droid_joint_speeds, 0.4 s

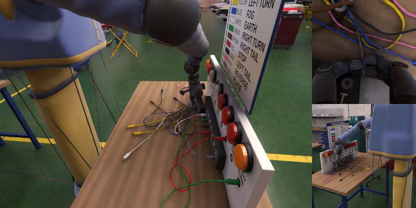R joints 77 22 -108 99 -62 -27 58, 712 6 5, 21 6 -98, -26 96 1, 6, tips 0 -17 158, 15 8 159, -15 14 160. Torso joints 895. Base. Camera 624 -799 538, -16 83 -53, 99 16 -6

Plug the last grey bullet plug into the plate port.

[0.03, 0.00, -0.02, 0.02, 0.00, 0.02, 0.02, 1.00, 0.000, 0.018, -0.008, 0.000, -0.015, -0.006, 0.000, -0.016, -0.005, 0.002, 0.000, 0.000, 0.000]
